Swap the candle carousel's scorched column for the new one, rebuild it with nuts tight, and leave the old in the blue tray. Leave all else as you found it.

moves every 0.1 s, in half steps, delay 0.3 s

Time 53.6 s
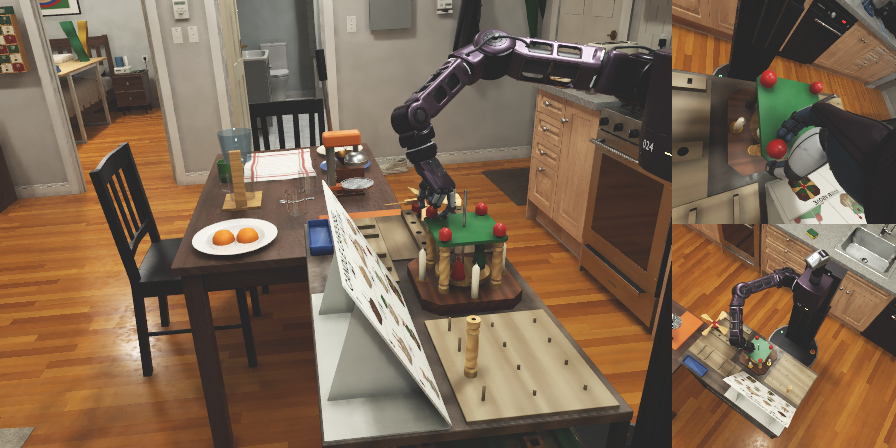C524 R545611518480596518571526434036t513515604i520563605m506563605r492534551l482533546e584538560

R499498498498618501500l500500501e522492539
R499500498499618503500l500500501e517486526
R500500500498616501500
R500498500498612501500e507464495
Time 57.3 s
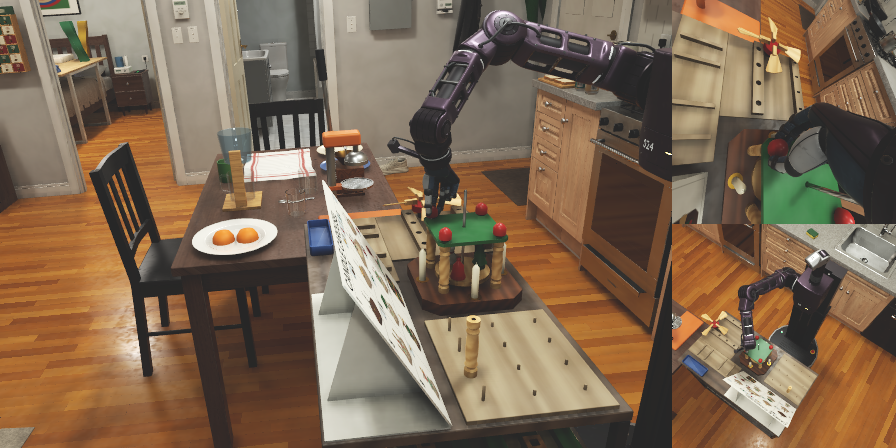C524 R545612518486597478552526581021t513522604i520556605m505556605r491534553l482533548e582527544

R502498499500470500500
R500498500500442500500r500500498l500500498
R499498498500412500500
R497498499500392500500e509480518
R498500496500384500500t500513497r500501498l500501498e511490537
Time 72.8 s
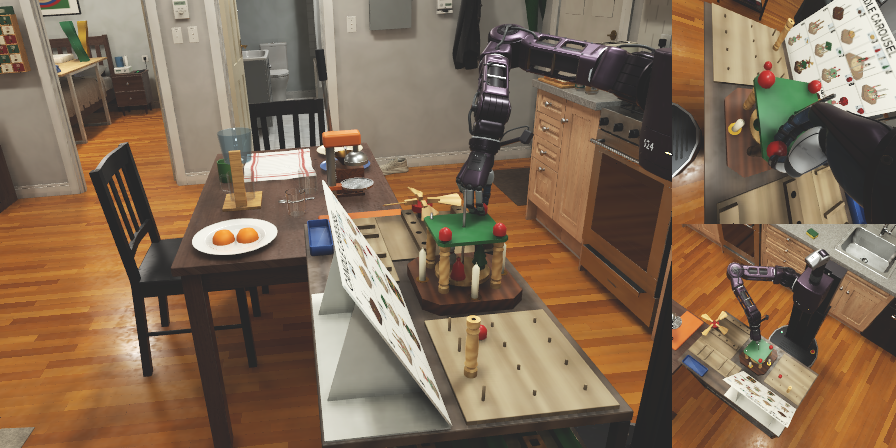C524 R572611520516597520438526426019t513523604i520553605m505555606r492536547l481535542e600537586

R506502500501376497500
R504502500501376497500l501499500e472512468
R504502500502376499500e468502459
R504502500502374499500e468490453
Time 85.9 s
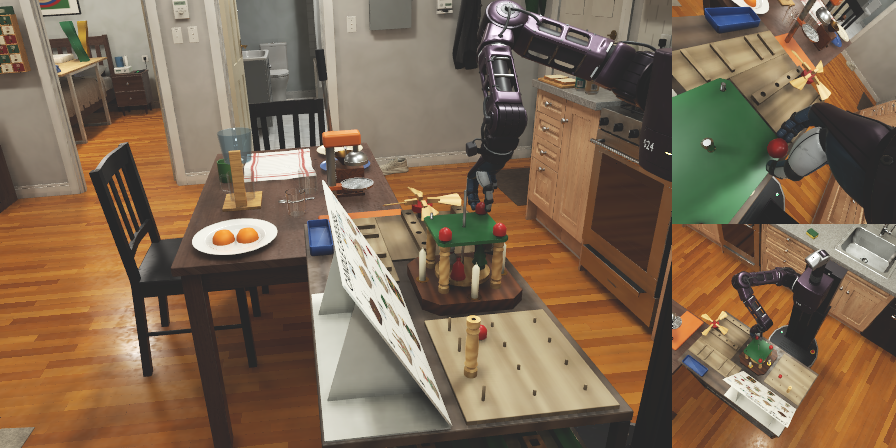C524 R572611520505596474481526595034t513516604i520562605m506563606r491534555l482533550e588523560

R501500497
Rt500505500i500495500m500494499
hold
Ri500495500m500494500
Rt500504500i500495500m500495500
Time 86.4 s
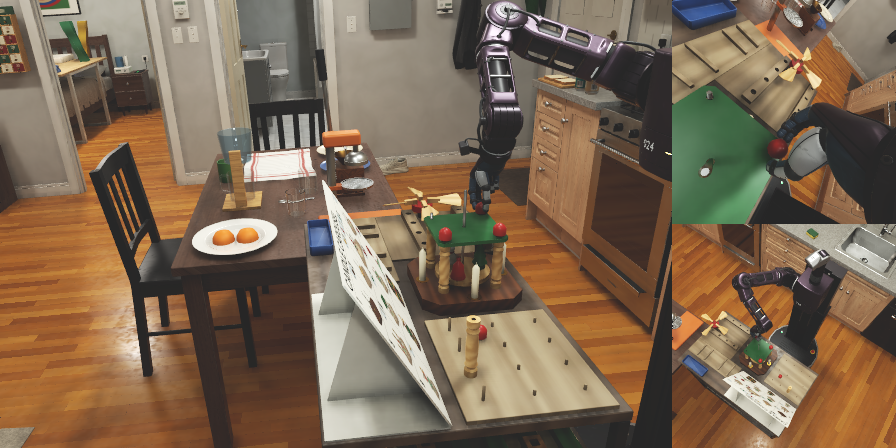C524 R572611520503597474491526596034t513516604i520562605m506563606r491534555l482533550e588523560

Rt500503500i500495500m500495500
Rt500504500i501500500m499500500
Rt500502499i500498499m500498499
Rt501507498i499496498m500496498r500500499l500500499
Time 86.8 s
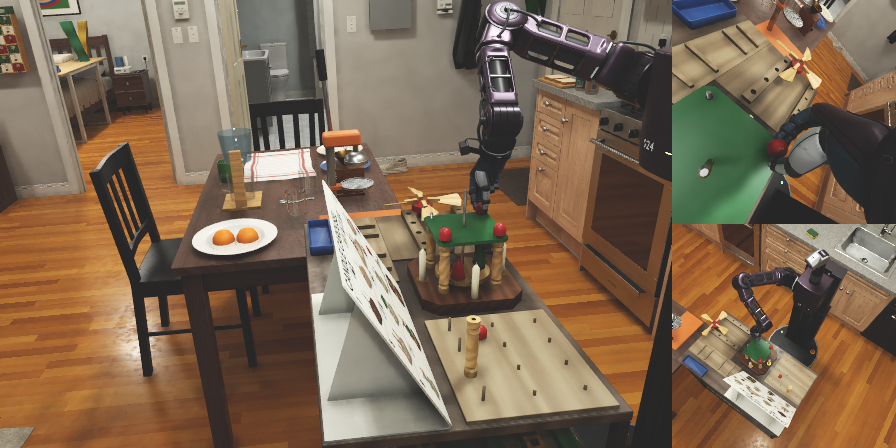C524 R572611520503597474491526596023t513521604i520557605m506557606r491534555l482533550e588523560

R501500497500494500500t501510497i499493498m500493497r500500497l501500498
R501500497500472500500t501510498
R500498496500444500500l501501498e507490508
R498498496500412500500r500500498l501500498
R498498494500388500500r500500498
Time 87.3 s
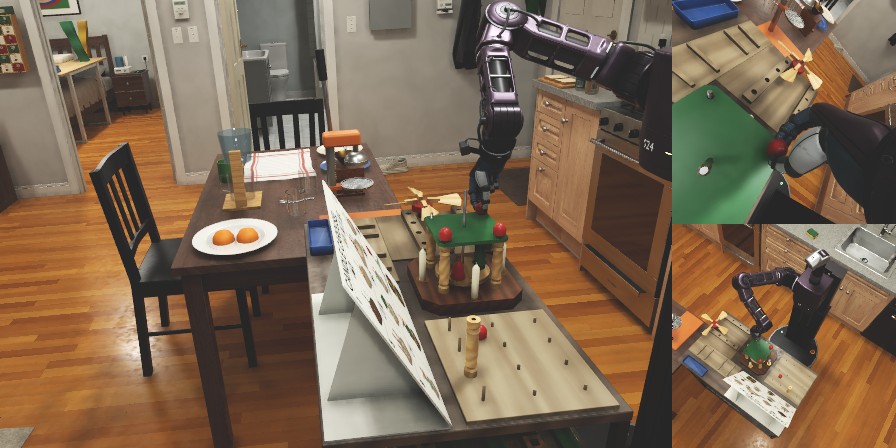C524 R572611521503597474490526596020t513523604i520555605m506556605r491534554l482533549e588523560

R497500493500374500500r500500498l500500498e520512554
R499500492500372500500e524538575
R501500491501374502500r500500498l500500498e531568591
R501500491501374502500e536576589
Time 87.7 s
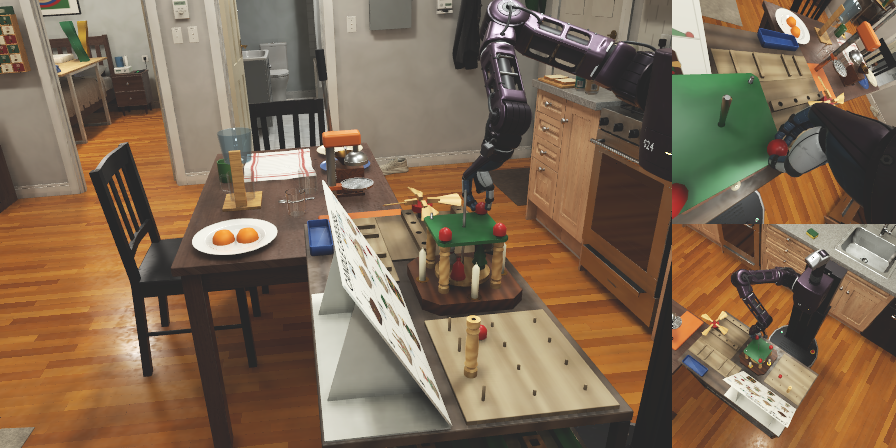C524 R572611521519596481432527569020t513523604i520555605m505556605r492534551l483533546e590522564

R503500492500374500500e538566573
R503500492502376499500t501510497r500501498l500501499
R504500494500378500500
R506500493500378500500
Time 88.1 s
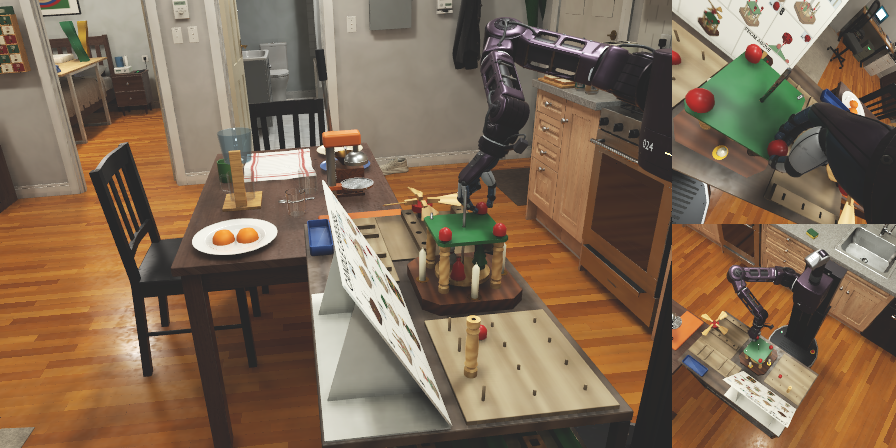C524 R572611520526597503404526490020t513523604i520554605m505555605r492534549l482533544e596532580

R507500495500378500500
R505500496500378500500e494526500
R505500496500376500500
R506500498500374500500
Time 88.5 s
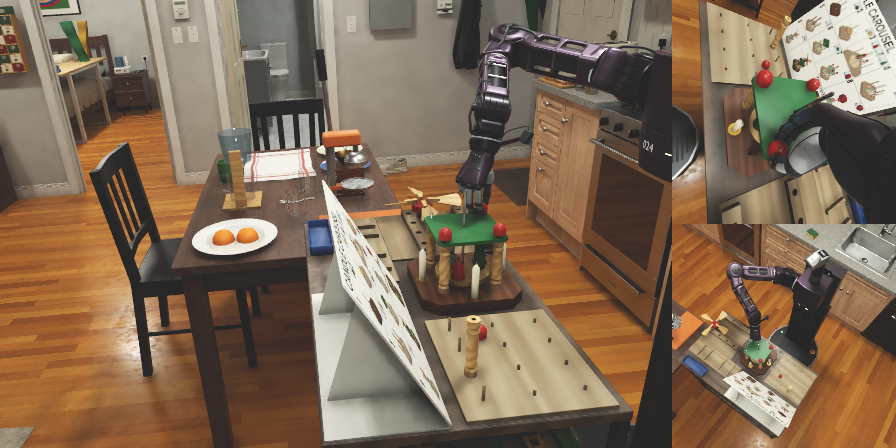C524 R572611520515596521444526421020t512522604i520554605m505555605r492535548l482534544e600536586

R506502500500374500500
R506500500502372499500i499496499m500496499r500501499l500501499e472514468
R505500502502372499500e467502457
R505502502503370501500e466486449
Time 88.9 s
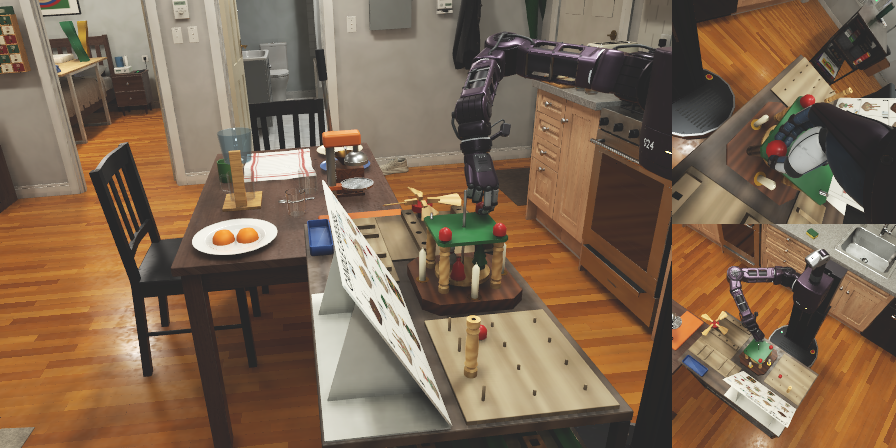C524 R572611520494597525524526406019t513522604i520554605m505554604r492535548l482534544e598541585

R503502503503372501500e468466442
R503500503503372501500e473448438
R502500504502372499500t498511497m500497499e478442435
R499500503502372499500e484442435
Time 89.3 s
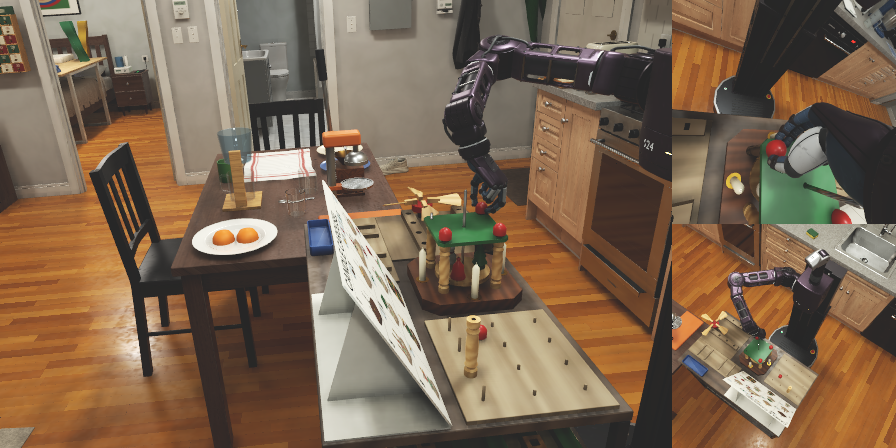C524 R573611520476597510587526459019t514522604i520554605m505554605r492536547l482535543e592542577

R497500503503372501500e490456448
R497500503503374501500e495466461
R496500502503392501500t497509498i499493499m500496499e499470470
R498500501503414501500
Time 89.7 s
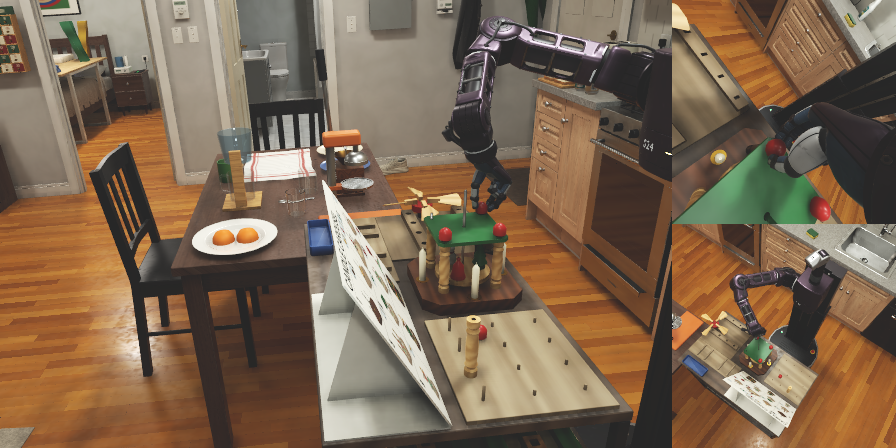C524 R573611520476597490591526531019t514523604i520555605m505554605r492536547l482535543e587531565

R497502499503448501500
R499502498
R500502496501496502500
hold
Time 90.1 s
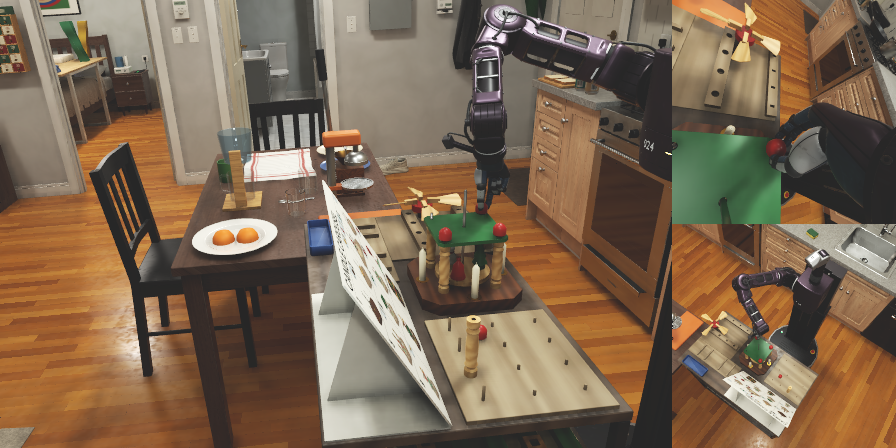C524 R573611520490597476541526587019t512524604i520555606m505555605r492536547l482535543e587525559

hold
R501502497501516502500t500504499i500497499m500498499
R500502496501536502500t500499500i500499500m500499500e499500498
R502502495501570502500t500498500i500502500m500502500
R502502495501598502500t500496500i499504500m500505500e501506508
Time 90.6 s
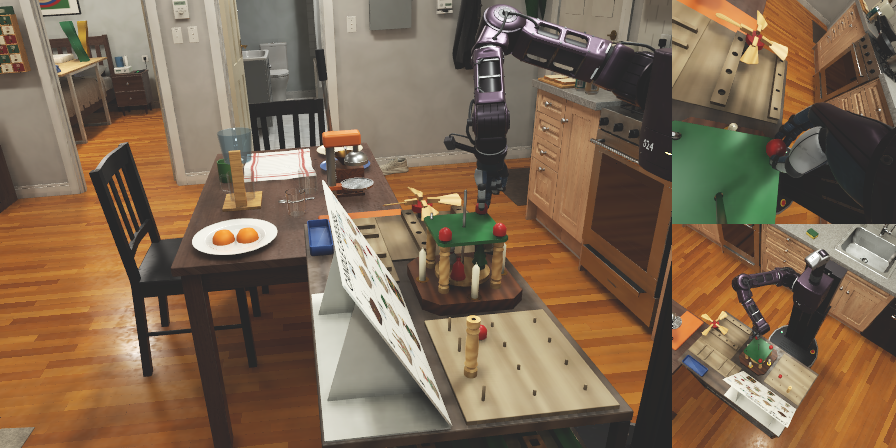C524 R573611520491597476537526589019t512524604i520555606m505555605r492536547l482535543e587525559

R502500495501616502500t501493500i499507499m500507499r500500501l500500501
R502500495501618502500t501493500i499507499m500507500r500499505l500498504e507504523
R503500497500618500500t501497500i500504499m500504500r500499504l500499503
R502498495498618501500i500501500m500501500l501498505e515526552
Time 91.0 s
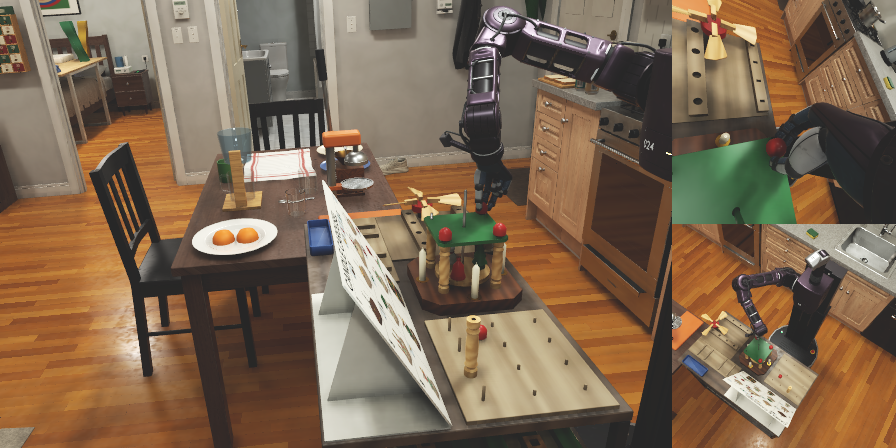C524 R573611520482597482572526565024t511521604i520558606m505557605r492536547l482535543e587526560

R502498495498618501500i501499500r500498503e519548568
R500500496500618500500r500498503l501499503e524550570
R500500496500618500500i500499500
R500500494501618502500r500500502l500500501e530520553
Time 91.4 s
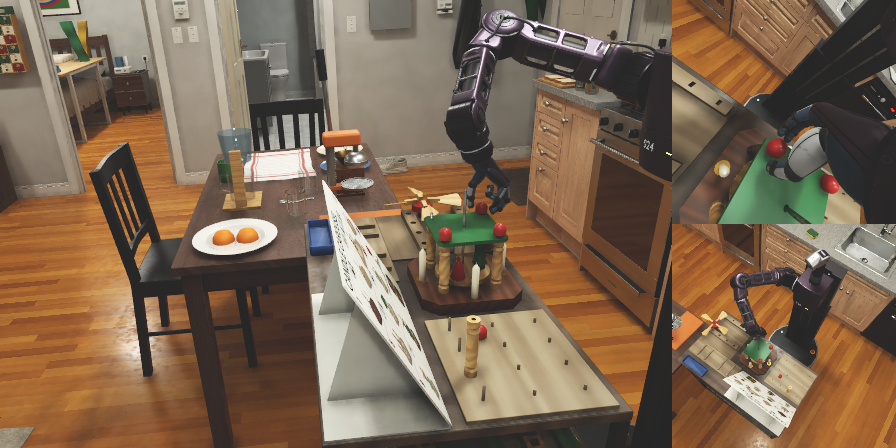C524 R572611520474597502596526490035t512516604i519564605m505563605r492535551l482533546e589529566

R498498494501618502500l500500501e530518546
R498498496498620501500
R499498498498618501500r500501501e531504539
R499498498498618501500e526512533
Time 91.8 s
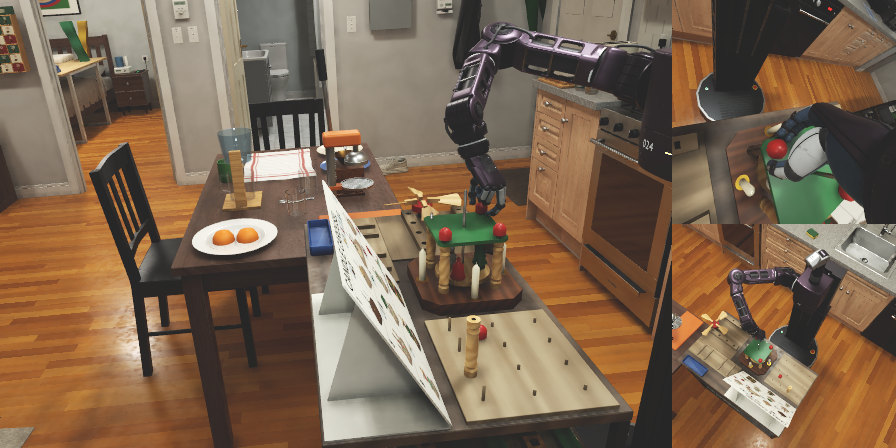C524 R572611520484596521558526423034t512517604i520563605m505563605r492533554l482532549e593535578

R497500499498618501500
R497500499498620501500
R497498499498620501500
R497498499498620501500
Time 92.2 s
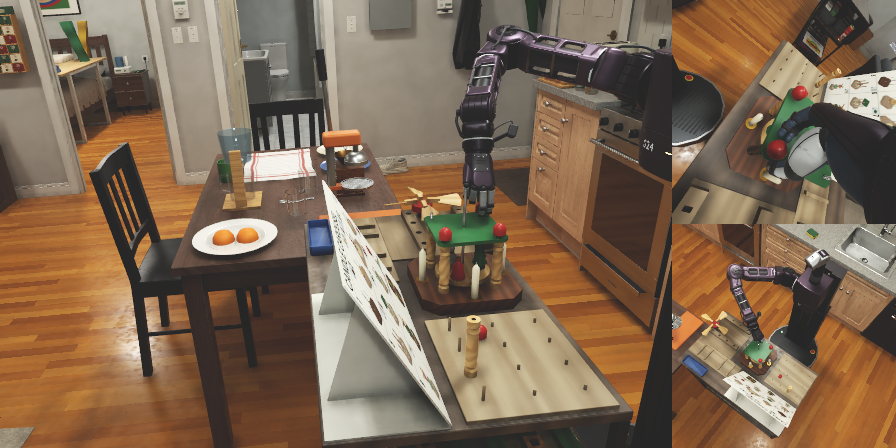C524 R572611520505596526482526405034t512517604i520563605m505563605r492534555l482532550e599537586

R498498501500618500500
R499500503500620500500e475502471
R501500502500620500500e469490461
R503500501500620500500e465464445
